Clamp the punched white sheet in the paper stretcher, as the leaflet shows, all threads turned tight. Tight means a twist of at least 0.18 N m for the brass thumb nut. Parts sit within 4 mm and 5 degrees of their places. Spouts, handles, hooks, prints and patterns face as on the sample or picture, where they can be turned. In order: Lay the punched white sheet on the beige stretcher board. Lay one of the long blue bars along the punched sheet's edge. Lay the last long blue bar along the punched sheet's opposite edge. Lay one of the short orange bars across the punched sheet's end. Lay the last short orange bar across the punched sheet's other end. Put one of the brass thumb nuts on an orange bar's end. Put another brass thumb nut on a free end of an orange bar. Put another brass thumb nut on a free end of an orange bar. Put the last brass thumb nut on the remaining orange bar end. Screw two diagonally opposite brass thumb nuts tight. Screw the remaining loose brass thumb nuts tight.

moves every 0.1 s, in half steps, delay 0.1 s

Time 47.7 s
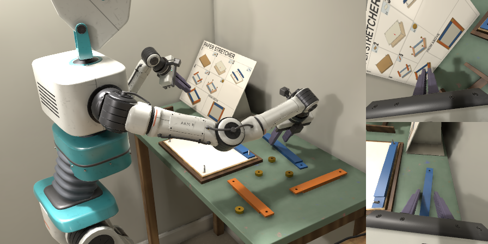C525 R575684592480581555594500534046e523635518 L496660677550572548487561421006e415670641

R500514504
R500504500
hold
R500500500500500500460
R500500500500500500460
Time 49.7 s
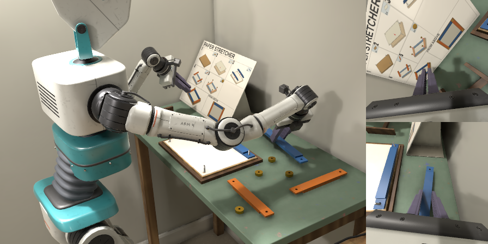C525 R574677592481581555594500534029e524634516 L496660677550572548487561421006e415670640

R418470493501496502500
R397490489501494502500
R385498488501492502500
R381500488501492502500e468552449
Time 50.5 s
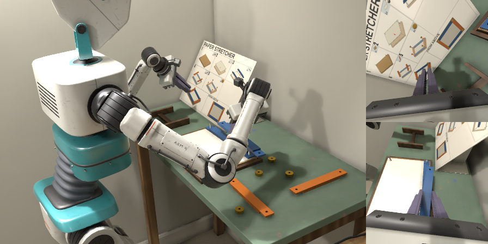C525 R531670587477581553591499541029e513654493 L496660677550572547487561421006e415670641

R381500488501492502500
R383500489499494503500e474524481
R386500490499494503500e475524487
R393502491501492502500e478522490
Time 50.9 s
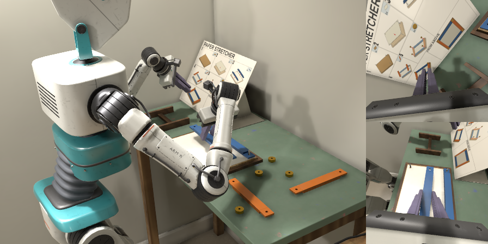C525 R505670584475581552590499544029e507659488 L496660677550572548487561421006e415670641

R408506491e480518494
R440514494499496503500
R471520498
R489516500501498502500
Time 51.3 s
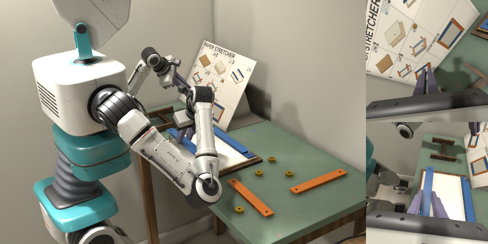C525 R488672582473581551588500547029e503662486 L496660677550572548487561421006e415670641

hold
hold
hold
hold
R502500499
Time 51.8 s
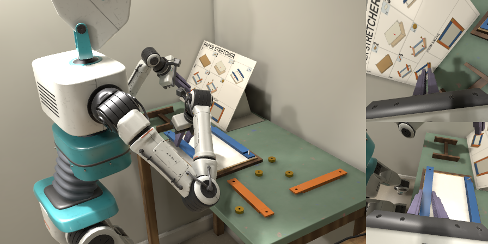C525 R488674582472581551588500548029e503662486 L496660677550572548487561421006e415670641

R502502499
R501506497
R499508498
R500508500
R500508500
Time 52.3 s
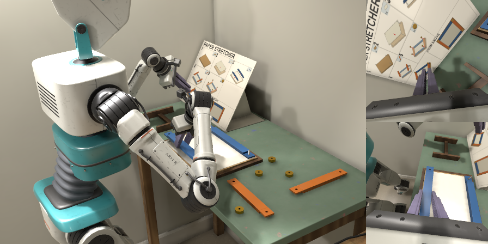C525 R488675582472581552588500548029e502663485 L496660677550572548487561421006e415670641

R500508500
hold
hold
hold
R499510498
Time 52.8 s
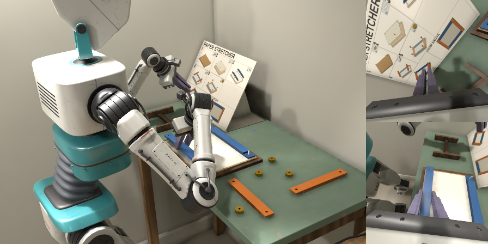C525 R488676582472581551588500548029e501663484 L496660677550572548487561421006e415670641

R499520498
R497522499
R497520499
R497512499
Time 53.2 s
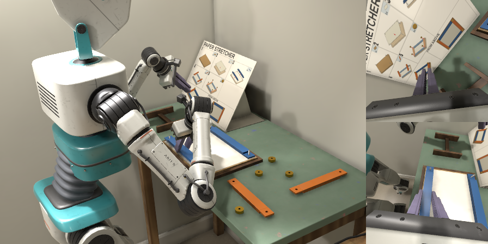C525 R488680582472581552588500548029e499664482 L496660677550572548487561421006e415670641

R497504499498500501500
hold
hold
R497500499500500500513
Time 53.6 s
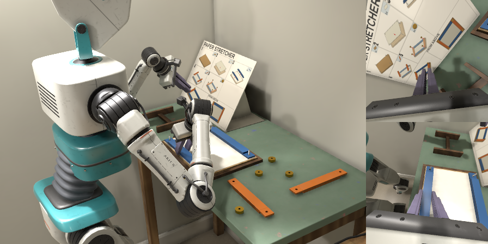C525 R488681582472581552588500548029e499664482 L496660677550572548487561421006e415670641

hold
hold
R497500499498500501500
hold
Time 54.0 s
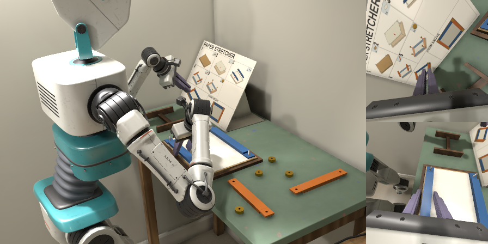C525 R487681581472581551588500548042e499664482 L496660677550572548487561421006e415670641

hold
hold
hold
R500484500
R504464498500500500504
